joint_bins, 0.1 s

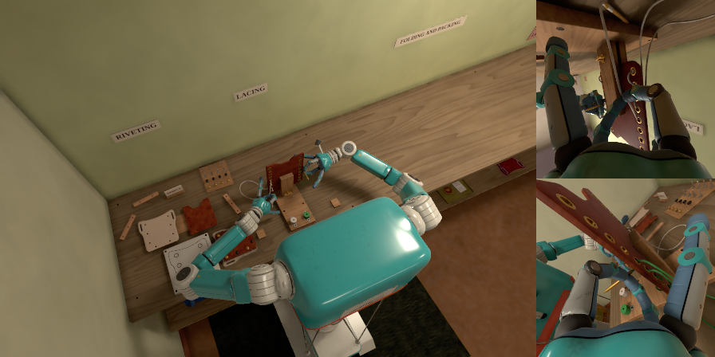R joints 32 35 -29 93 -62 58 -69, 459 -72 169, 0 99 -14, -1 -14 -99, 0, tips 0 -6 112, 90 0 114, 0 7 112, -89 0 114. L joints 32 54 -56 124 19 -29 -14, 441 94 112, 59 -71 -39, 47 69 -55, 0, tips 0 4 114, 87 0 115, 0 -6 115, -88 0 116. Torso joints 521. Base. Camera -244 330 1379, 51 -17 -84, -40 -92 -5

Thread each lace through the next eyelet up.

128 128 128 128 128 128 128 0 128 128 128 128 128 128 128 128 128 128 128 128 145 142 114 127 150 141 122 1 128 128 128 127 128 128 128 128 128 128 128 128 128 128 128 128
